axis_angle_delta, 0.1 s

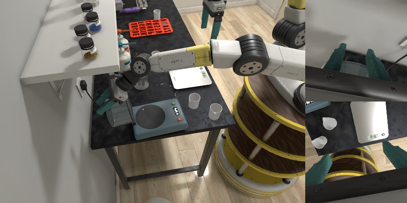R 485 -166 345, 0 0 -100, 0 -100 0, 110. L 987 29 193, 74 5 -67, 6 -100 -1, 44. Camera 820 580 824, -6 -65 -76, -99 15 -5

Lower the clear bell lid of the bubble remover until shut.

right position: 0.0 0.0 0.0; rotation: -0.43 -0.90 0.06 0.1
left position: -2.6 -0.2 1.1; rotation: -0.30 0.85 0.43 0.5; gripper: 4.4
